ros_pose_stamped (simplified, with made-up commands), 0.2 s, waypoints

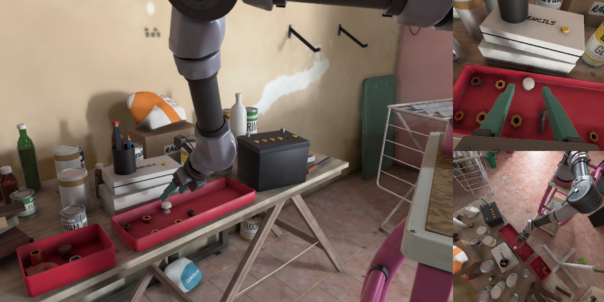R 899 -149 78, 69 -15 -71, -22 -98 -1, 50. Camera 324 488 502, 50 -80 -34, -84 -54 0
pose: {position: {x: 0.8989, y: -0.1487, z: 0.0785}, orientation: {x: 0.920, y: -0.103, z: 0.377, w: 0.039}}
gripper: {position: 0.0500}

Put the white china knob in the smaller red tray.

pose: {position: {x: 0.8987, y: -0.1479, z: 0.0784}, orientation: {x: 0.920, y: -0.103, z: 0.377, w: 0.043}}
